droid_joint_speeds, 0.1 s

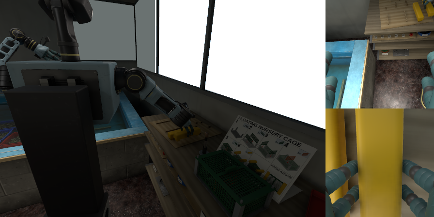R joints 1 50 0 76 -143 73 -31, 415 -579 88, 11 -25 -96, -92 -40 0, 46, tips 18 -30 130, 19 32 131, -19 32 131, -19 -30 131. L joints 64 65 -21 95 -67 91 -131, 493 275 589, 37 -71 -60, -93 -33 -17, 112, tips 19 66 131, 19 -66 131, -19 -66 131, -19 66 131. Torso joints 891. Base. Camera -558 -292 641, 94 -9 -34, -9 -100 2

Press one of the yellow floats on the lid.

[-0.41, 0.25, 0.37, 0.51, 0.23, 0.27, 0.10, 0.73, 0.000, 0.000, 0.000, 0.000, 0.000, 0.000, 0.000, 0.000, 0.000, 0.000, 0.000, 0.000, 0.00, 0.00, 0.00, 0.00, 0.00, 0.00, 0.00, 0.00, 0.000, 0.000, 0.000, 0.000, 0.000, 0.000, 0.000, 0.000, 0.000, 0.000, 0.000, 0.000, 0.000, 0.000, 0.000, 0.00]
